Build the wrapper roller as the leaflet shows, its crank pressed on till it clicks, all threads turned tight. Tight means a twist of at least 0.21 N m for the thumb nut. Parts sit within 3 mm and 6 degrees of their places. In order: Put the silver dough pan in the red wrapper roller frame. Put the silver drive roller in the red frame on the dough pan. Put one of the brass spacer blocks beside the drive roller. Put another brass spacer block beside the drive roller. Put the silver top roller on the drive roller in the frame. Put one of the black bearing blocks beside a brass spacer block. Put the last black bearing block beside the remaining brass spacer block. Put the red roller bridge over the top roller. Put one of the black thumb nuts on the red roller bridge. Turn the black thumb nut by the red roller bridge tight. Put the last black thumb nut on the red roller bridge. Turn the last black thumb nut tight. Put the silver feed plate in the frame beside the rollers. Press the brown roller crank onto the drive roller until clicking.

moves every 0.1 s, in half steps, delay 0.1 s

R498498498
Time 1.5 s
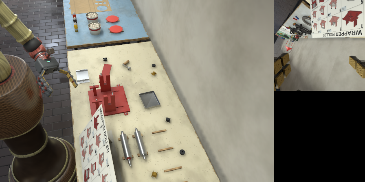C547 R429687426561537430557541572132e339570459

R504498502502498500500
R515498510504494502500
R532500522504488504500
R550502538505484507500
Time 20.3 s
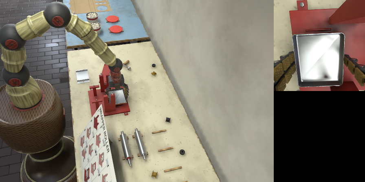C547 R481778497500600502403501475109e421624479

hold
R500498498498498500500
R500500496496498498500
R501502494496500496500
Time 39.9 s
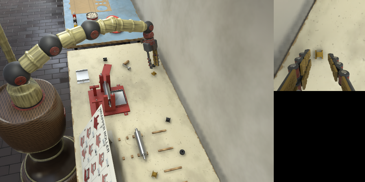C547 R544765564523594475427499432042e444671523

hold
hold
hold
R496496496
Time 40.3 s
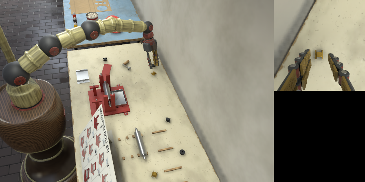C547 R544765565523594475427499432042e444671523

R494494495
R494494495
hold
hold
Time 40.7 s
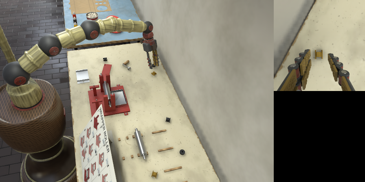C547 R543765564523594475427500432042e444670523

R498496496
R498504496
R498516498
R498534498500502500500
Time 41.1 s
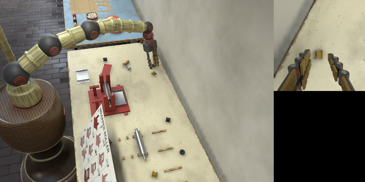C547 R544767564523594475427500432042e444672523

R500546498
R500548498
R498542498
R496526498
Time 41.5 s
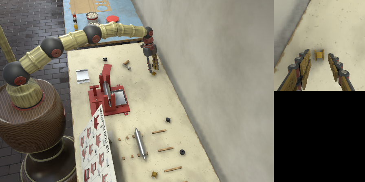C547 R544778565523594474426499432042e446680524

R496512498
hold
hold
R496496496
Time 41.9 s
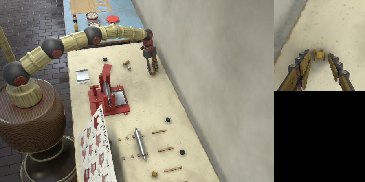C547 R544780565523594474427499432042e446681524

hold
R496496496500500500473
hold
hold
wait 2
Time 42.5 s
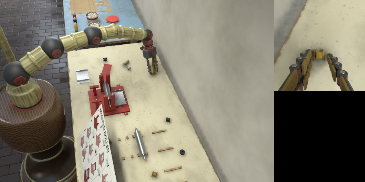C547 R544780565523594474427499432031e446681524

hold
hold
hold
hold
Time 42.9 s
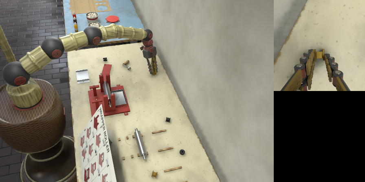C547 R544780565523594474427499432025e446681524

hold
R496494498
R494484495502500498500
R491470493504498498500
R479450486508492499500
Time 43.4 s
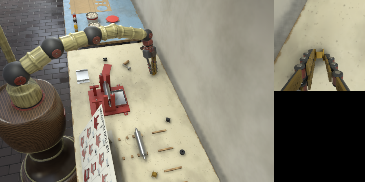C547 R544779564523594475427500432024e445676523

R468438480510488497500
R457432473515484496500
R449434470517480496500
R447436468519478496500
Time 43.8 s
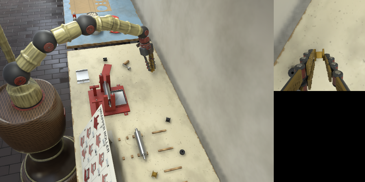C547 R536766560529595487435509425024e436650514

R443434466519476494500
R438432463519476492500
R430428458519474490500
R424426455517470490500
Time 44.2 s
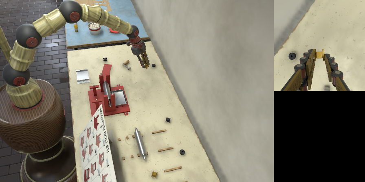C547 R523753553536593507451525417024e421626500

R419430451509470491500
R415436448501470492500
R411444448492470495500
R407452446486470498500
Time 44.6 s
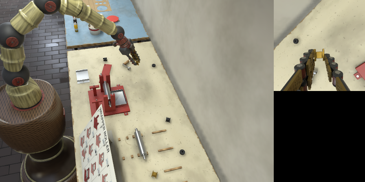C547 R505738542540589521473533409024e402610487

R406462443484470500500
R404470441480468500500
R400482439478468500500
R400492439476468499500
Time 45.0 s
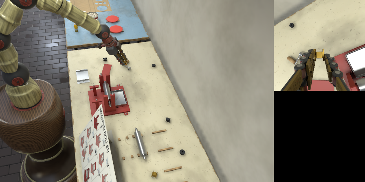C547 R485731530538591519496522402024e384602477

R404502441476470501500
R410508444477472504500
R425514453481476504500
R444516464486482502500
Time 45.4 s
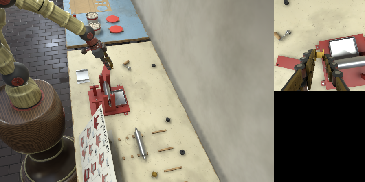C547 R464732518535593512518506402024e371599470

R466514478490490501500
R485510490494494501500
R494504495498498502500
hold
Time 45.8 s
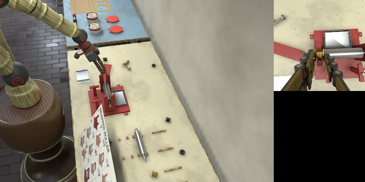C547 R458736514533594508525500403024e369599470

hold
hold
R498500498
R500504498
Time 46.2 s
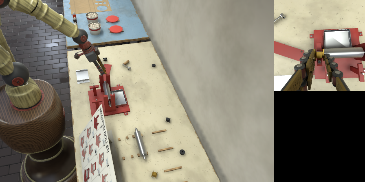C547 R458736514533594509525500403024e369599470

R500506498
R500504498
R498506498
R498506498
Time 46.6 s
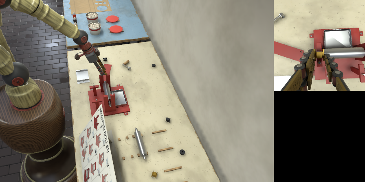C547 R458738514533594508525500403024e371599471

R498508498
R498508498
R498508498
R498508498
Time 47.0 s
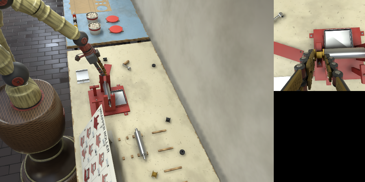C547 R458740514533594509525500403024e372600471

hold
hold
hold
R498504496
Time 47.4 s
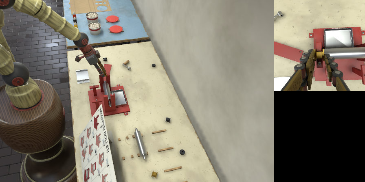C547 R458741514533594508525500403024e373600472

R498512498
R498524498
R498534498
R498540498
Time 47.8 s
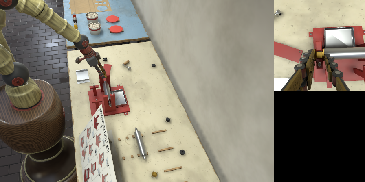C547 R458747514533594508525500403024e377602474

R496538498
R496528496
R498518496
R498510498
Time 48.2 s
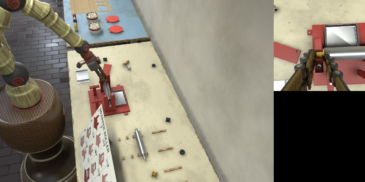C547 R458754514533594509525500403024e380606476

R498506498
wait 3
R498496498500500500512
hold
hold
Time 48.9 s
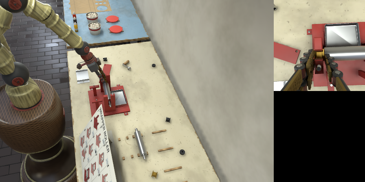C547 R458755514533594508525500403024e381606476

hold
hold
hold
hold
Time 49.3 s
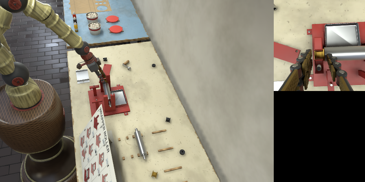C547 R458755514533594508525500403037e381606476

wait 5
R498498498
hold
hold
hold
R498484498
R498466498
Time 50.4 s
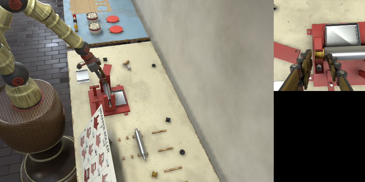C547 R458754514533594508525500403037e380606476

R500440498
R500420496
R503404490
R508402479498498498505
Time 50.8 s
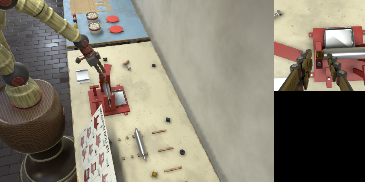C547 R459739513533594509525500403037e371599471

R521418458494492497500
R533440435492488497500
R548462415490486497500
R555478399489484495500
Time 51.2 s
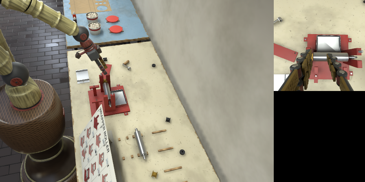C547 R465725501535594507533495406041e365596466

R558484392487484493500
R556486390487484492500
R556484390485484494500
R556486390485484494500
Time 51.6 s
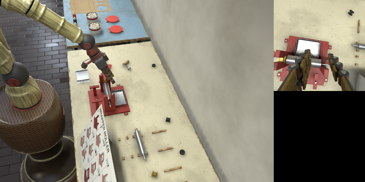C547 R478722478538593504545486412042e369596464

R556494390485484494500
R556502390483484494500
R556510390482484496500
R556516392482484498500
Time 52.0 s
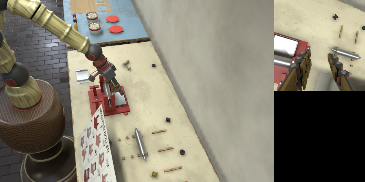C547 R491723455540592499555475420042e379597461

R556520392480484498500
R554522391480484498500
R554522393482484500500
R554524393484484502500
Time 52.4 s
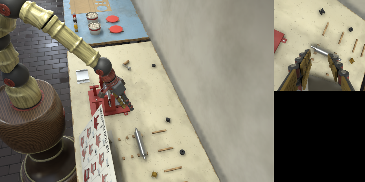C547 R504728432541591493565466432042e393602454

R554532395489484505500
R551538399495484510500
R551544401500482514500
R549550405504480517500
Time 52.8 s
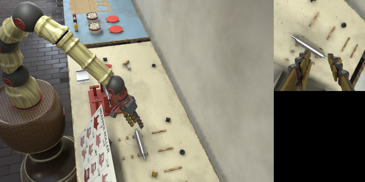C547 R516736410534594496576470442042e411611442

R549552407508480517500
R546552409508482517500
R544548414508482515500
R541544420509482513500
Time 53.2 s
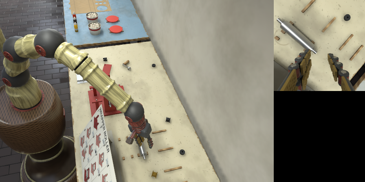C547 R527748390520598507587486453042e429630426

R539542424509484513500
R536546428509486513500
R531546439509488509500
R523542452507490507500
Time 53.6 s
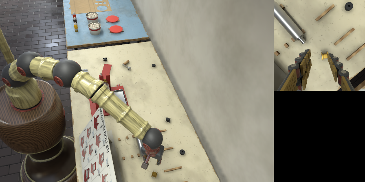C547 R536759374508598517593499463042e443655412

R513532471504494502500
R503522490500498500500
R498508500
hold
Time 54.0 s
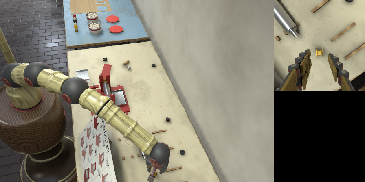C547 R538764370506598519594501466042e446665408

hold
hold
hold
R496496504
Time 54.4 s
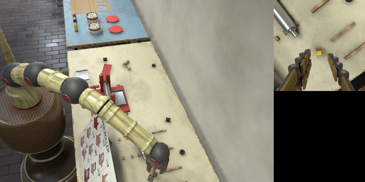C547 R538765369506598519594501465042e446665408

R495496506
Re506532499
hold
hold
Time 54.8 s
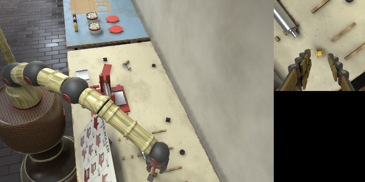C547 R538765370506598519594501465042e446666408

R498504500500498500500
R496516500500496500500
R496534502500494500500
R496546502
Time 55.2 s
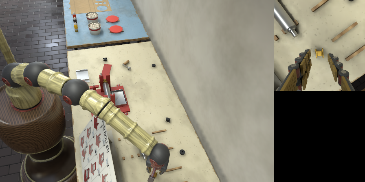C547 R538769370505598519595501468042e447669408

R496548502500496498500
R496540500
R498524500
R498510502
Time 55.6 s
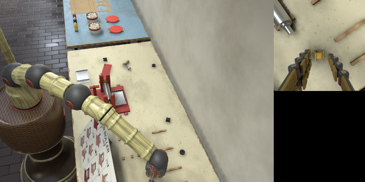C547 R538779369505598519595501470042e448675407

R498502504
hold
R496496502
hold
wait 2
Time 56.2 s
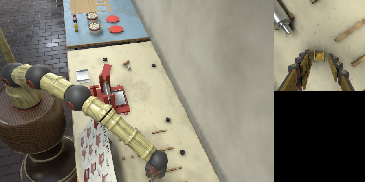C547 R538780369506598519595500470042e448675407

R496494504
hold
Re506528499
hold
hold
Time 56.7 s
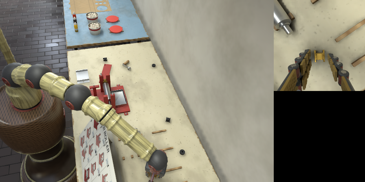C547 R538779370506598519595500470042e448675407

R498494502
R498494502500500500474
hold
hold
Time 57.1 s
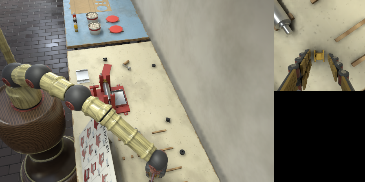C547 R538779370505598519595501470042e448675407

hold
hold
hold
hold
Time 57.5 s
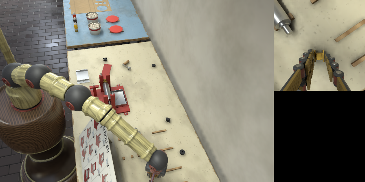C547 R538779370505598519595501470025e448675407

hold
hold
hold
R496488502
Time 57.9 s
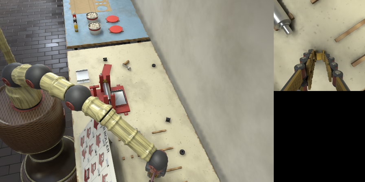C547 R538779370505598519595501470024e448675407

R496474502
R496452504498500500500
R493428509496502498500
R488408517494504495500
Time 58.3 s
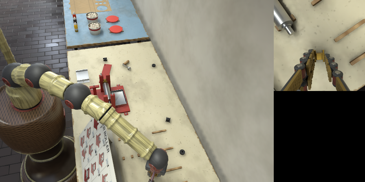C547 R537773370506598518595500469024e446667408

R481396526493508493500
R474398537491512491500
R466408549489514489500
R461420558489516489500
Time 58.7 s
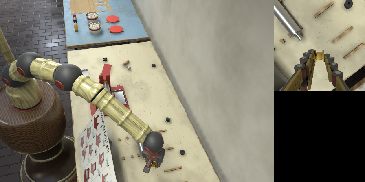C547 R533752376514598511592491463024e436642418

R454430571491520489500
R447440583495524489500
R440452592497526490500
R437462596501526490500
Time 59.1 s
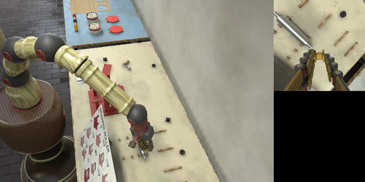C547 R523739392524597502584480449024e419621433

R435466597503526490500
R435466597505528490500
R435466599505528489500
R437468600505526489500
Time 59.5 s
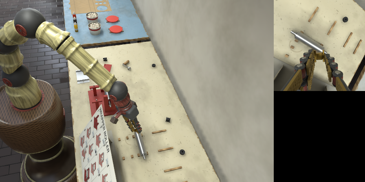C547 R509732414533594497569474432024e400608447

R435470599507524493500
R435476599509526495500
R434486601512526501500
R434496601515524508500
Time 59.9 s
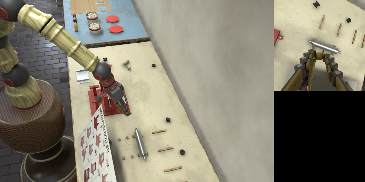C547 R495727435538592493552473419024e383601457

R435506599519524512500
R435514599520524516500
R435518597520524518500
R440520590518522518500
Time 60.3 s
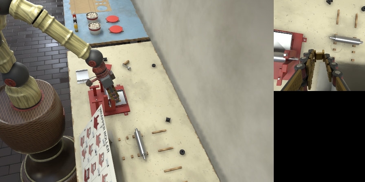C547 R480729457529596499537487408024e376599462

R452522573514518516500
R466520551511512513500
R481516528507506507500
R493512511506504503500
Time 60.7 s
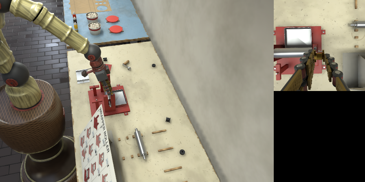C547 R471734472519598504526498403024e377600464

hold
R498498498
hold
hold
